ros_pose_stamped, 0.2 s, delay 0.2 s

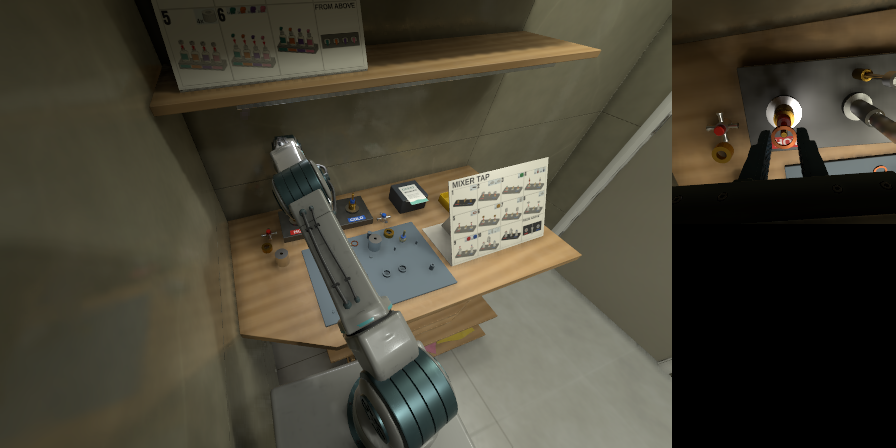R 746 63 130, 0 0 -100, 0 -100 0, 27. Base. Head -17 46. Camera 0 127 772, 67 -20 -72, -29 -96 0
pose: {position: {x: 0.7461, y: 0.0632, z: 0.1298}, orientation: {x: 1.000, y: -0.002, z: -0.001, w: 0.000}}
gripper: {position: 0.0269}
base: {forward: 0.0000, left: 0.0000, turn_left: 0.000}
head: {pan: -0.293, tilt: 0.802}

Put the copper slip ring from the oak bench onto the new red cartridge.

pose: {position: {x: 0.7467, y: 0.0631, z: 0.0943}, orientation: {x: 1.000, y: -0.002, z: -0.001, w: 0.001}}
gripper: {position: 0.0247}
